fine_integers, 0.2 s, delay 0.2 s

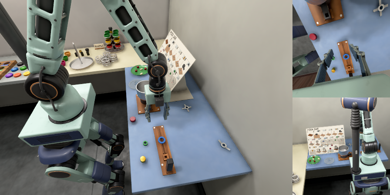R 400 -18 904, 0 0 -100, 100 1 0, 66. Base. Camera 320 -415 1435, 6 71 -70, 99 -14 -5
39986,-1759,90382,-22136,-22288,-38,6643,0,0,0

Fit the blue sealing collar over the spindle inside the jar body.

40825,-8793,87216,-22189,-22259,-67,5616,-11,2,-2
